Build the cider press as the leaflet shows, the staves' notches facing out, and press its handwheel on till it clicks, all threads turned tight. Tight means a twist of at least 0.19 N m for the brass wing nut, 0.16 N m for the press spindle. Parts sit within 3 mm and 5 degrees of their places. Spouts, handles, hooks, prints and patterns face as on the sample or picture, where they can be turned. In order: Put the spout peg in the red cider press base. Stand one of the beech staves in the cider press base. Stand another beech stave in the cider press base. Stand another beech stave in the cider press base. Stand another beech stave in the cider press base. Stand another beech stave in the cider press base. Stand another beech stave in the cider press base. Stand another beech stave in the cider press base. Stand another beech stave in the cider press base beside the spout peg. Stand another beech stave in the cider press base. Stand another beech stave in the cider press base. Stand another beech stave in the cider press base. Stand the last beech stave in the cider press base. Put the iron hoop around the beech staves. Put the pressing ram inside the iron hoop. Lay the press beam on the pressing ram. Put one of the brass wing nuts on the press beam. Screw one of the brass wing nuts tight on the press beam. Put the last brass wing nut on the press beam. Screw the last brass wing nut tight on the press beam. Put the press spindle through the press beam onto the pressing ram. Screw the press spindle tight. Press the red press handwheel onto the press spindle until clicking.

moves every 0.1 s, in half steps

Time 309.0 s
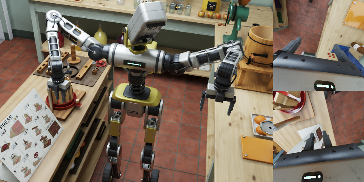C537 R412767581500600500594500466028e399675643 L602714506500600500598500479110e630671572

B499500470
R499500501 L497500497 B500500455
B500500443
R499500501499502499500 L497500500 B500500435
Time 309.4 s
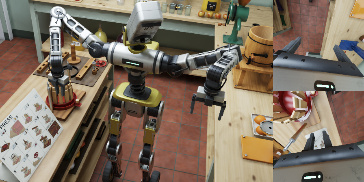C537 R408767596500600500589500454028e403675658 L587714497500600500594500467110e623671559

B501500430
R500500500500500500500 B501500429
B500500433
B500500441
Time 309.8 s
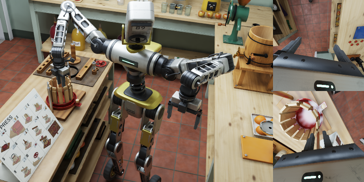C537 R406767616501600499579499438028e414674681 L563714486500600500587500450110e608671538

B500500451
B500500464
L501500499 B500500480
R500500497 L503500500
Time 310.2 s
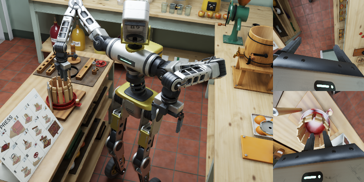C537 R407767632500600499569499428028e421674692 L545713482500600500579500439110e598671528

hold
L503500500
hold
hold
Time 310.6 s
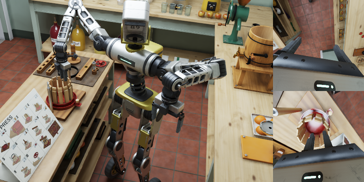C537 R407767631500600499569499428028e421675692 L546713482500600500579500439110e599671528

hold
R490500510500500500492
R479500527500502500500
R463500551500504500500
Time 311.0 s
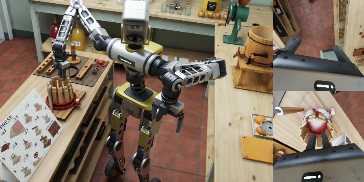C537 R405767634500600499569499428020e423674693 L545713482500600500579500439110e599671528

R455502574500506500500
R452506590500508500500
R456508600501510501500
R467512606501510501500
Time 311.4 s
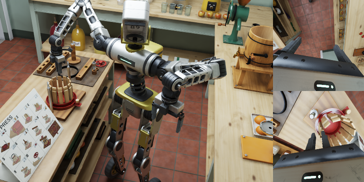C537 R394768655500600499564499423020e432669696 L545713482500600500579500439110e599671528

R477516607501508501500
R487520609500508500500
R496526609500510500500
R507532606503510500500
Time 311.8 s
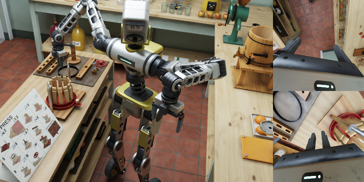C537 R392774679500600499558499419020e440669701 L545713482500600500579500439110e599671528

R516538603503508500500
R524548598501508501500
R530558589500510500500
R532570575500510500500
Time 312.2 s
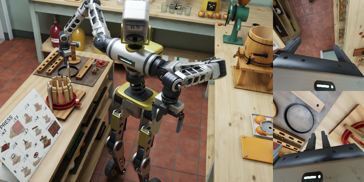C537 R398785699500600499553499415020e444674705 L546713482500600500579500439110e599671528

R531582559503508500500
R521592538503506500500
R511590520500506500500
R504570507
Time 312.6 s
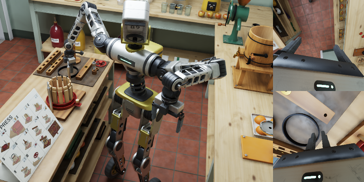C537 R402802706500600499549500413020e438684708 L545713482500600500579500439110e599671528

R501544501
R501520499
hold
hold
hold
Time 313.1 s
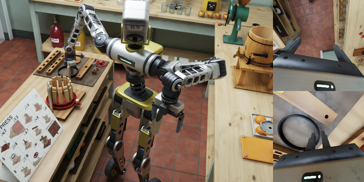C537 R402808706500600500549500413020e434688707 L545713482500600500579500439110e599671528

hold
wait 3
R499512499
R499524499503500500500
R497530497
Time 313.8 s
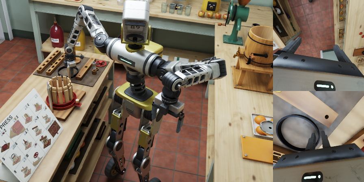C537 R402810706500600500549500413020e432690707 L546713482500600500579500439110e599671528

R500528500
R500516500
R500506500
hold
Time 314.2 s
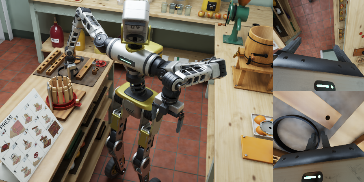C537 R402814706500600501549501413020e429692706 L545713482500600500579500439110e599671528

R500500500500500500480
hold
hold
hold
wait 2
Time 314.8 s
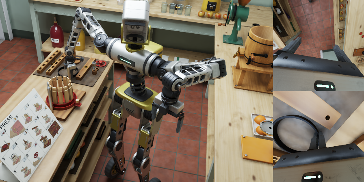C537 R402814706500600501548501413005e429692706 L545713482500600500579500439110e599671528

R500484500
R496466499
R484440490
R473420476
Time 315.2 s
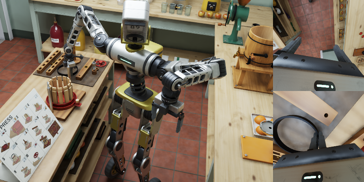C537 R401809705500600500549500413005e433688707 L545713482500600500579500439110e599671528

R460414460
R451418445500500500500
R446426432
R448432425
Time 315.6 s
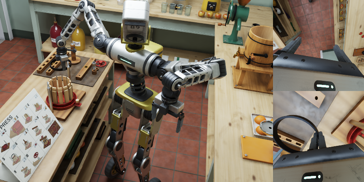C537 R390790693501600500549500413005e435679704 L545713482500600500579500439110e599671528

R452438418
R458442412
R466448407
R476450402
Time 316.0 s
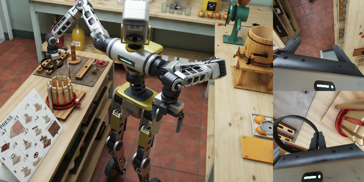C537 R381777675501600501548500412005e431677701 L545713482500600500579500439110e599671528

R489454398
R499458397
R513462394
R526466395
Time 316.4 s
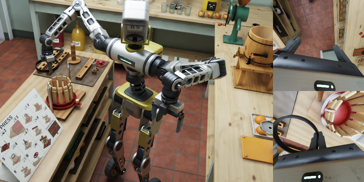C537 R381768653501600501548500413005e425678697 L545713482500600500579500439110e599671528

R540472398
R552478402
R562484410e462540484
R569488414
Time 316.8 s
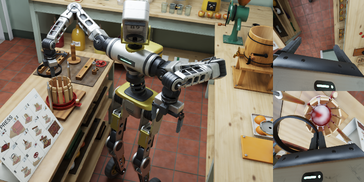C537 R390764634500600501549500413005e417684694 L545713482500600500579500439110e599671528

R574496424
R571504438
R552510459
R531514477
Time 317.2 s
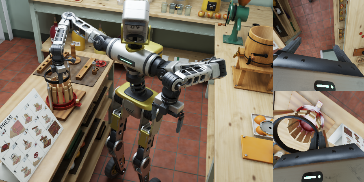C537 R406764618500600500549500413005e409697689 L545713482500600500579500439110e599671528

R514510492
hold
hold
R500498500501500501500
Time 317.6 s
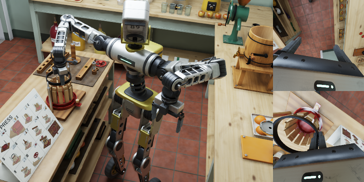C537 R408766617501600500549500413005e407699688 L545713482500600500579500439110e599671528

hold
hold
R500498503499500499500
R500500503494500497500
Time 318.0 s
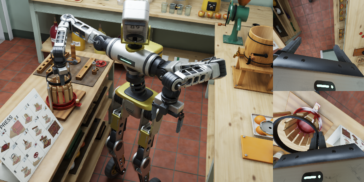C537 R407766617501600499549498413005e408699688 L545713482500600500579500439110e599671528

R501500504489500494500
R501502504486500492500
R500506503487500493500
R499510501493500496500
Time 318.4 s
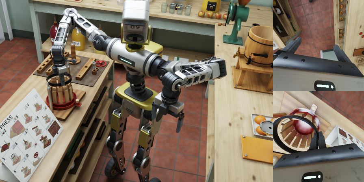C537 R408767617507599488548487413005e412690692 L545713482500600500579500439110e599671528

R499516501
R501520501500500500500
R501520501
R501516501
